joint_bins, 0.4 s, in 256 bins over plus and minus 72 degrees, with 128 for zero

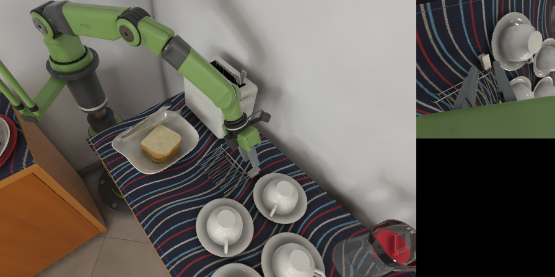R joints 20 74 46 -18 38 114, 635 -253 830, 41 -24 -88, 57 -69 45, 32. Camera 543 -646 1464, -6 59 -81, 99 13 2

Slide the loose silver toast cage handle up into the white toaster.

128 130 125 126 130 130 78
